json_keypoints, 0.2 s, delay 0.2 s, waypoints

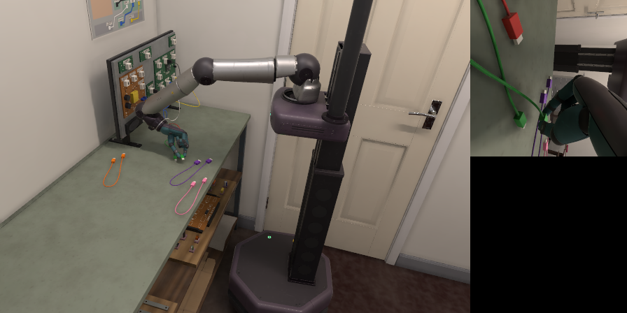R 503 58 885, -39 62 -68, -86 -50 3, 2, tips 14 34 124, 16 58 126, 6 44 68, -10 40 60, -21 39 55. Base. Camera 144 1252 1667, 9 -84 -53, -99 -15 7
{"arm": {"points": [549.9, -16.2, 966.9, 512.6, 63.4, 884.5, 493.9, 52.5, 885.2], "thumb": [14.5, 34.2, 124.3], "index": [15.9, 57.8, 126.1], "middle": [6.4, 44.0, 67.8], "ring": [-9.5, 40.0, 60.4], "little": [-21.0, 39.1, 54.7]}, "base": [0.0, 0.0, 0.000]}

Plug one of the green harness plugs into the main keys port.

{"arm": {"points": [541.9, -31.2, 985.1, 504.3, 47.0, 901.5, 487.0, 36.9, 902.3], "thumb": [16.5, 48.2, 120.3], "index": [17.9, 43.8, 122.1], "middle": [6.4, 44.1, 64.8], "ring": [-10.5, 41.7, 57.8], "little": [-20.6, 39.9, 53.8]}, "base": [0.0, -0.2, 0.000]}
